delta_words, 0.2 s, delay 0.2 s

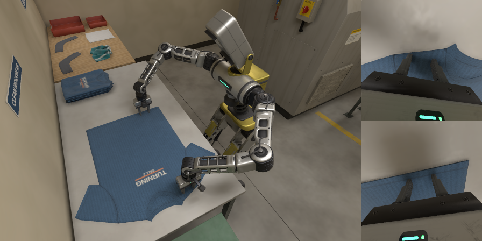R -258 959 1024, 0 100 0, 89 0 46, 49. L 26 959 471, 0 100 0, -89 0 -46, 49. Base. Camera 973, -1 71 70, 100 1 0

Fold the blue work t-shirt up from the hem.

R down 3 close 5 L down 3 tipaway 0 close 5 B500500500
